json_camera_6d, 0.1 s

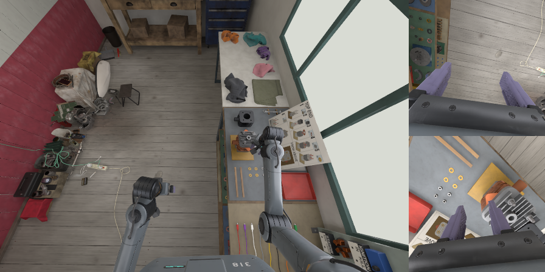R 302 78 793, 0 41 91, -75 -60 27, 44. L -203 266 670, 0 40 92, -100 2 -1, 94. Base. Head -2 66. Camera 1008, 0 -40 -92
{"right": {"position": [0.302, 0.078, 0.793], "rotation": [-0.658, 0.688, -0.306, -0.753, -0.601, 0.267], "gripper": 0.044}, "left": {"position": [-0.203, 0.266, 0.670], "rotation": [0.026, 0.915, -0.402, -1.000, 0.024, -0.011], "gripper": 0.094}, "base": [0.000, 0.000, 0.000], "head": [-0.027, 1.156]}

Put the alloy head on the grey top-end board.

{"right": {"position": [0.290, 0.024, 0.812], "rotation": [-0.723, 0.631, -0.281, -0.691, -0.661, 0.293], "gripper": 0.044}, "left": {"position": [-0.203, 0.266, 0.669], "rotation": [0.027, 0.915, -0.402, -1.000, 0.024, -0.011], "gripper": 0.094}, "base": [0.000, 0.000, 0.000], "head": [-0.027, 1.156]}
